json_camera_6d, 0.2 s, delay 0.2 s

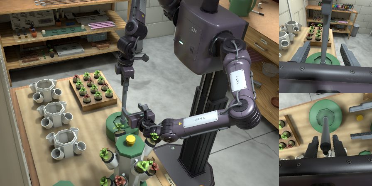R -68 -34 1373, -8 78 62, 30 61 -73, 32. L -35 68 1355, -43 -45 79, 90 -21 38, 70. Base. Camera 1138, 8 -78 -62
{"right": {"position": [-0.068, -0.034, 1.373], "rotation": [0.950, -0.130, 0.283, 0.302, 0.610, -0.733], "gripper": 0.032}, "left": {"position": [-0.035, 0.068, 1.355], "rotation": [0.007, -0.871, -0.491, 0.903, -0.205, 0.377], "gripper": 0.070}, "base": [0.000, 0.000, 0.000]}

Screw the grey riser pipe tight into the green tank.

{"right": {"position": [-0.068, -0.033, 1.372], "rotation": [0.950, -0.128, 0.285, 0.302, 0.609, -0.733], "gripper": 0.000}, "left": {"position": [-0.035, 0.068, 1.355], "rotation": [0.007, -0.872, -0.490, 0.904, -0.204, 0.376], "gripper": 0.070}, "base": [0.000, 0.000, 0.000]}
